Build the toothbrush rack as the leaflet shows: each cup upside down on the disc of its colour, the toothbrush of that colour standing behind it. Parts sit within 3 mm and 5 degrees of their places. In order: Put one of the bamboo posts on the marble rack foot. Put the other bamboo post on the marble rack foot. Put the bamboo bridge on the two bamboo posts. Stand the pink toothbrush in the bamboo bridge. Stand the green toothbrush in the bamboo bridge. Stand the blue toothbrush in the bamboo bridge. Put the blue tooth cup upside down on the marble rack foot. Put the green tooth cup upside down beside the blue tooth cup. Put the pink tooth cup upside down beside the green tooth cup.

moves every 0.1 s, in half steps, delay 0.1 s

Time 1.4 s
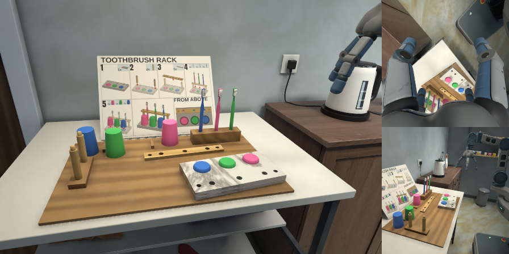C523 R596528377500600500405500468161t500407658i593500658m500593658r407500658e608471308

hold
B503500504
B510500514
B519500529
B528501543
R496500502 B535502555
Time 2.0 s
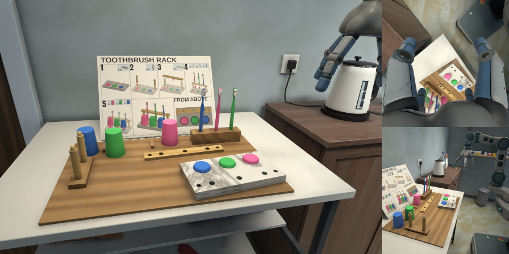C523 R583528384500600500408500461161t500407658i593500658m500593658r407500658e601471316

B541502562
B546503567
R498500501 B549503571
B549503571
B547503568
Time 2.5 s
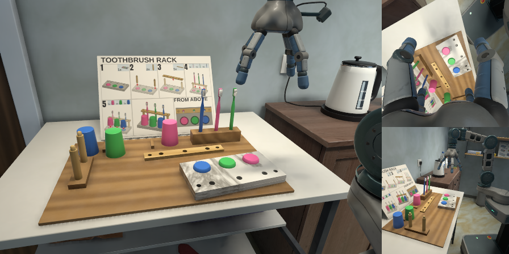C523 R537528400500600500421500438161t500407658i593500658m500593658r407500658e572471339

B543503564
B538502555
B531502544
B523501532
R504498498 B514501518
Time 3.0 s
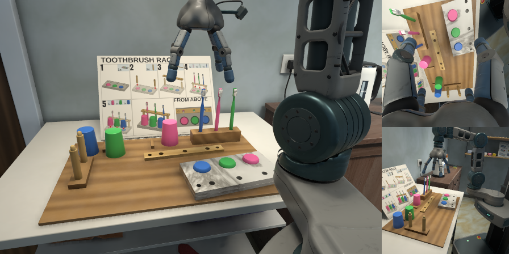C523 R500528403500600500435500424161t500407658i593500658m500593658r407500658e546471351

B505501506
R504500500
hold
hold
hold
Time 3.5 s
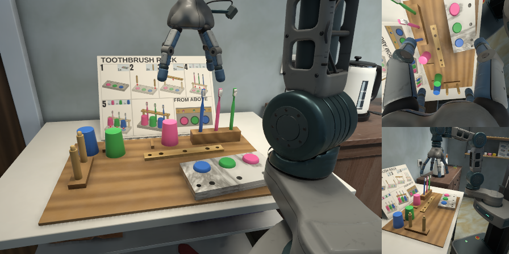C523 R499528403500600500436500423161t500407658i593500658m500593658r407500658e545471351

hold
R484506500500510500500t500508500i492500500m500492500r508500500e511506528 B500500500
R467514498500520500500t500512500i488500500m500488500r512500500e512514548
R449524494500530500500t500511500i489500500m500489500r511500500e497522549
R425536488500542500500t500511499i490500499m500490499r510500499
R407542484499552503500t500511500i489500500m500489500r511500500
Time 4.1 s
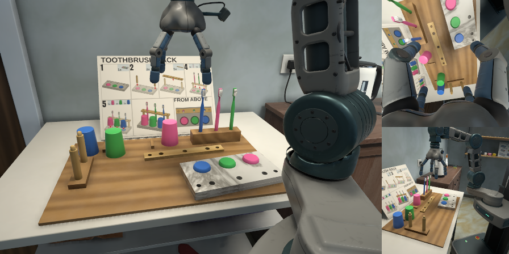C523 R490531402501600500424501436143t500419658i581500658m500581658r419500658e543476361

R402544487499556503500t500511500i489500500m500489500r511500500
R399544487501558502500t500512500i489500500m500489500r511500500
R401544486501558502500t500511500i489500500m500489500r511500500
R402542487501558502500t500511500i489500500m500489500r511500500
R400540488501556502500t500512500i489500500m500489500r511500500
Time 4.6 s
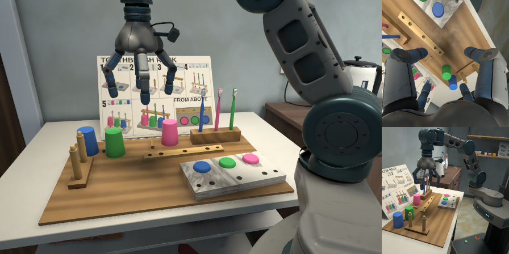C523 R464542398500600500401500483109t500438658i565500658m500565658r435500658e524487365

R400540488501556502500t500512500i489500500m500489500r511500500e412530498
R400540488501558502500t500512500i488500500m500488500r512500500e412520493
R402544487501556502500t500512500i488500500m500488500r512500500e415524499
R408554491501552502500t500512500i488500500m500488500r512500500e418526499
R425566491501544502500t500513500i487500500m500487500r513500500e431532499
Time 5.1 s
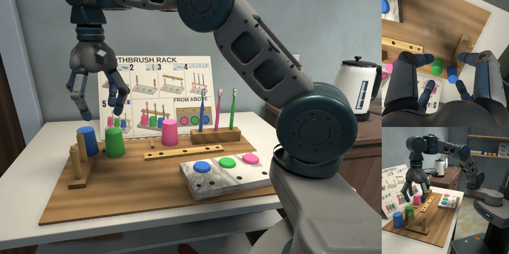C523 R438554395500600500406501535072t500457658i548500658m500548658r452500658e501495365

R446576493501532502500t500513500i487500500m500487500r513500500e453532501
R470574498501518502500t500511500i487500500m500487500r513500500e473524501
R487560500t500506500i487500500m500487500r512500500e489516501
R497536499t500504499i494500498m500494498r506500498
R503514501t500510496i486500494m500485494r515500494
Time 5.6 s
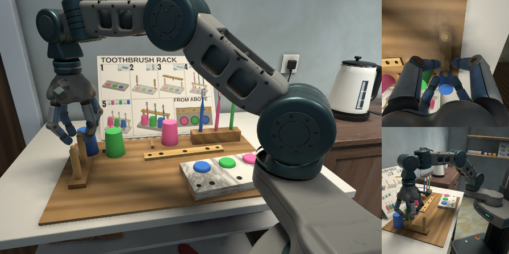C523 R427572393500600500416501554037t500473658i529500658m500529658r470500658e493501365

Rt500503499i495500498m500495498r505500498
Rt500505498i491500497m500491497r509500497
Rt500495502i504500503m500504503r496500503
Rt500501502i501500503m500501503r499500503
R499500503i501500503m500501503r499500503
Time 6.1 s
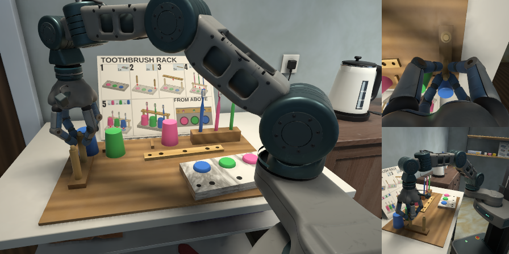C523 R428573393500600500415500553027t500477657i523500656m500523656r477500656e494501365

Rt500504500i498500501m500497501r503500501
Rt500505500i496500500m500495500r504500500
Rt500505500i495500500m500495500r505500500
Rt500505500i495500500m500495500r505500500
Ri495500500m500495500r505500500
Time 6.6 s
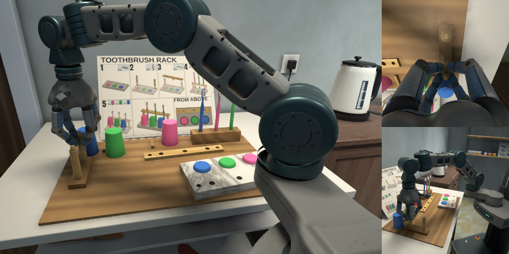C523 R428573394500600500415500553016t500483658i519500657m500518658r482500657e494501366

Rt500499500i498500500m500500499r505500500
Rt500506497i493500496m500492496r507500496
Rt500514492i480500488m500479488r519500488
Rt500522487i470500479m500468479r529500479
Rt500522486i468500478m500467477r531500478
Rt500521487i469500479r530500479
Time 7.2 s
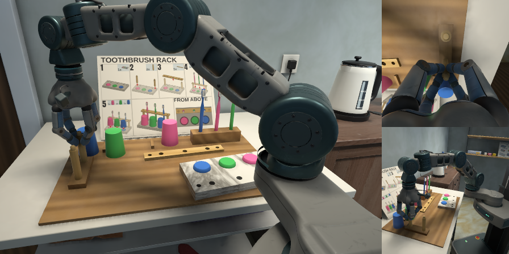C523 R428573394500600500415500553011t500486656i516500657m500516657r485500656e494501366

Rm500467478
R501486502
R501462502t500520488
R513440500
R536424494
R567434493
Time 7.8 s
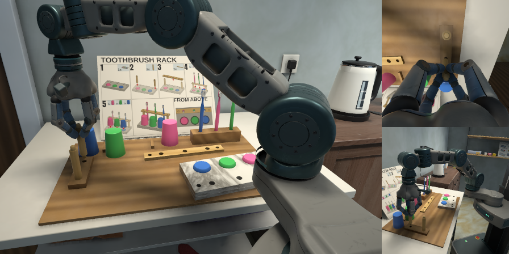C523 R430564394500600500415500553011t500486656i516500657m500516657r485500656e497496365

R593464490
R609490491
R613502491e604466486
R612504489
R612504489
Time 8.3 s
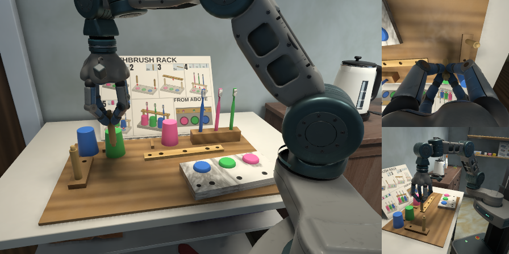C523 R456557392499600501415499553011t500486656i516500657m500516657r485500656e524484360

R611504490
R612506492
R613506491
R612504489
R611504490
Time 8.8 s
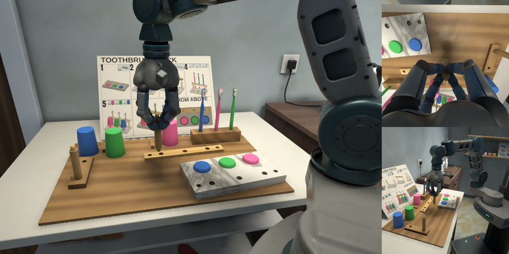C523 R486559389499600500415499553011t500486656i516500657m500516657r485500656e549476353

R611504490
R611504490
R613504491
R612504492
R611504490
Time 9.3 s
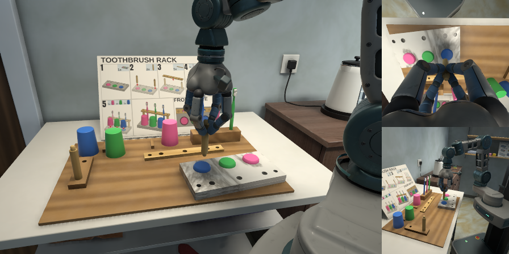C523 R516560387499600500415499553011t500486656i516500657m500516657r485500656e571472341

R611504490
R611504490
R609504491
R604506491
R588512491
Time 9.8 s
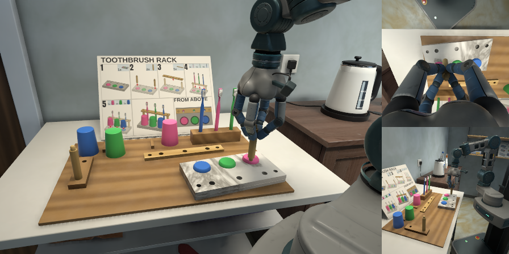C523 R546561385499600500415499553011t500486656i516500657m500516657r485500656e585471327

R561516494
R533518498
R512516500
R502510499
R499506498
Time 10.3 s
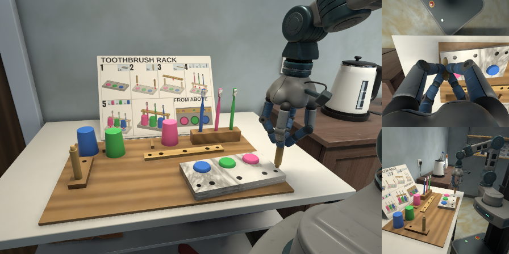C523 R558565384500600500415500553011t500486656i516500657m500516657r485500656e587471325

Ri469501478m501467477r530501479
hold
hold
R500504500502502504500
R502510499503502505500
R504514498
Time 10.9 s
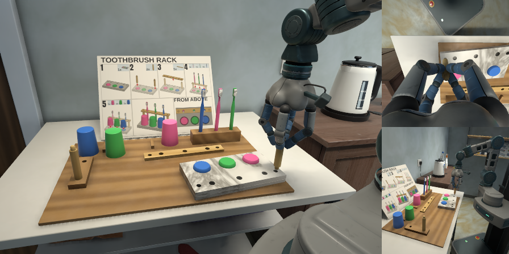C523 R557567384498600501416498554011t500486656i516500657m500516657r485500656e588471324

R502514499501500502500
R500514500
R500514500
R500510500
hold
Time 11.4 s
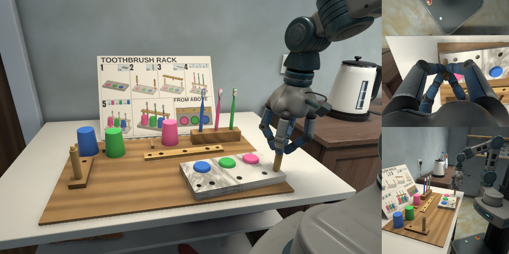C523 R558570383497600501416497554011t500486656i516500657m500516657r485500656e587471325

hold
Rt500515492i475501485m501474484r523501485
Rt500505498i491500496m500491496r508500496
Rt500499500i501500500m500501500r499500500
Rt500497500i503500500m500503500r497500500
Rt500495500i505500500m500505500r495500500
Rt500492500i507500500m500506500r493500500
Ri505500500m500505500
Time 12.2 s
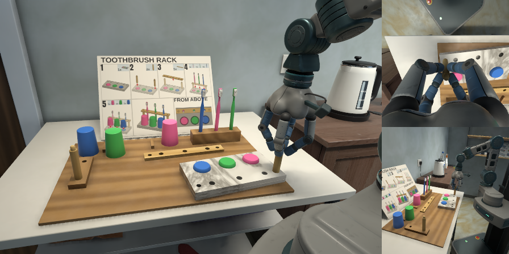C523 R558571383497600501416497554021t500481657i520500657m500521657r481500657e587471325

hold
Rt500499501m500501500
hold
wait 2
R500478500t500498500i502500501m500501500r498500501
R496452500
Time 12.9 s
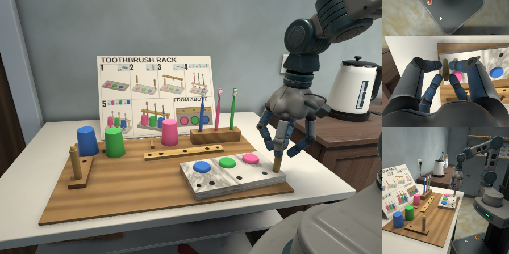C523 R558569384497600501416497554030t500476658i524500657m500525658r476500657e587471325

R478432498i502500500r498500500
R455426497m500501500
R427448496
R404476495
R392494495497500499500
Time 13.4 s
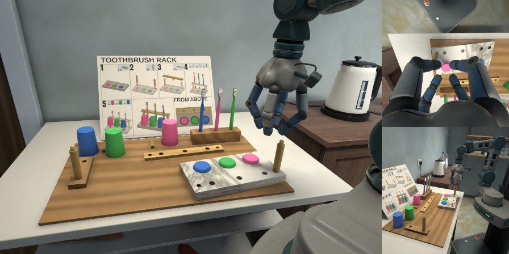C523 R543555383497600502416497554033t500474658i526500657m500526658r474500657e587471326

R391502493
R392504490
R391504493
R391504493500500500500
R393504492
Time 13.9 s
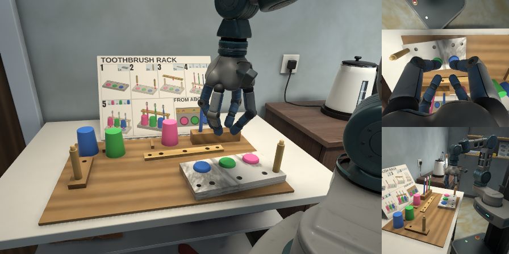C523 R517555380498600501416498554033t500474658i526500657m500526658r474500657e576471337

R393502492
R394502494
R392504495500498500500
R391504493
R393504492
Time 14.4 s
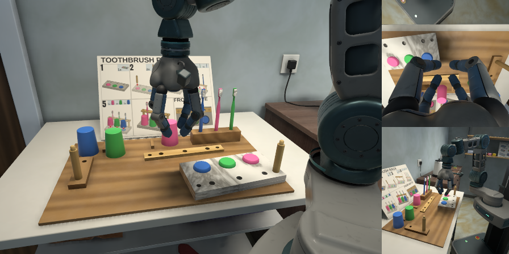C523 R485556378499600500416499554033t500474658i526500657m500526658r474500657e549473349

R393504492e417536523
R393504492e414544522
R396504493500500500500
R391504493
R391506493
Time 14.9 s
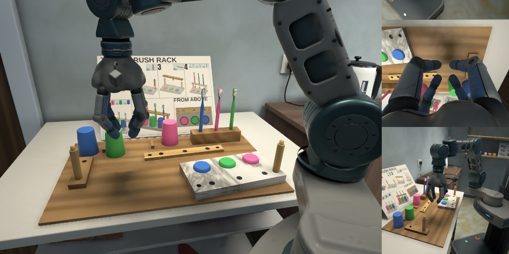C523 R456557376500600500416500554033t500474658i526500657m500526658r474500657e524483355

R396510493
R401520495
R420546496
R446566497
R474562498501500502500
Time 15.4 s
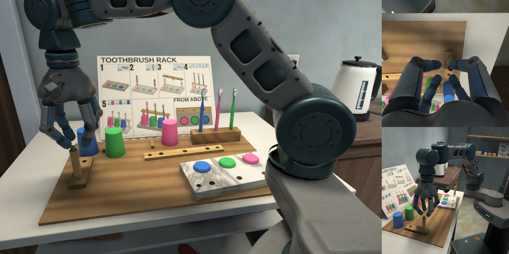C523 R433566374500600500416500554033t500474658i526500657m500526658r474500657e502492356

R493548499
R501526502
hold
hold
hold
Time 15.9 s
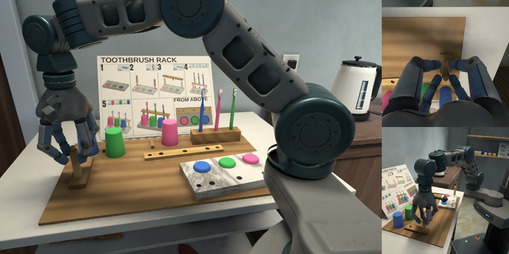C523 R432573374500600500416500554033t500474658i526500657m500526658r474500657e501494357

R501500502t500506500i495500500m500495500r504500500
R499502503
R499502503t500506500m500495500r504500500
Rt500506500i495500500m500495500r504500500
Rt500506500i495500500m500495500r504500500
Rt500506500i495500500m500495500r504500500
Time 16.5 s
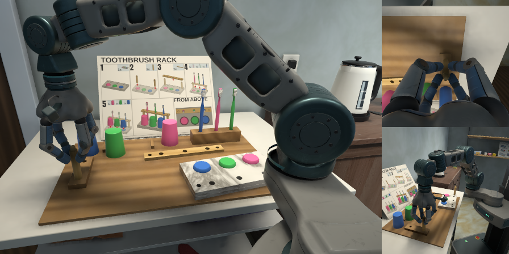C523 R432573374500600500416500554018t500483658i520500657m500519658r479500657e501494357

Rt500502499i495500500m500499499r505500500
Rt500500499i500500499
Ri501500499m500499499r505500500
Rt500506498i492500497m500492497r505500498
Rt500514493i479500490m500480490r516500490
Rt500517491i473500485m500474486r522500486
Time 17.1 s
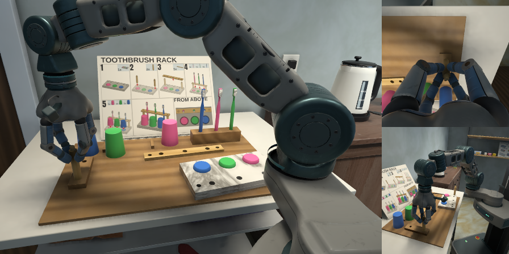C523 R432573374500600500416500554014t500485657i517500657m500518658r485500657e501494357

hold
R500496500
R500478500
R504454500
R520434498e523482496
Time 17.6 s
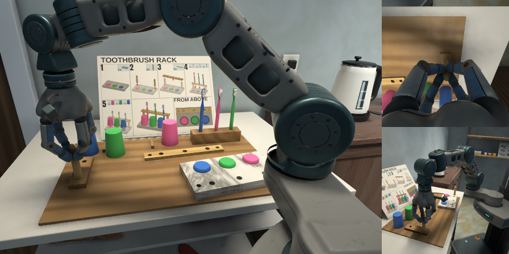C523 R432570374500600500416500554012t500487657i516500657m500517657r486500656e502492356

R541428496
R569448492t500516491i474500484m501474484r522500486
R592478489t500518489i471500481m501471481r525500483
R603496489t500520488i468500479m501468479r528500481
R605504488t500521487i467500477m501467478r529500480
